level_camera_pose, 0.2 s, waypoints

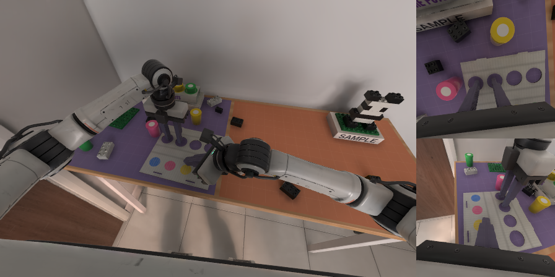R -64 464 272, -60 71 37, 53 0 85, 0. L -130 483 387, 0 100 0, 96 0 -26, 35. Base. Camera 502, 0 78 62, 100 0 0
R484616318440571537553500585000 L467621347500600500596500474035 B500500500

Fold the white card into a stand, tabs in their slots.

R483619318439571536551500586000 L467623347500600500596500473036
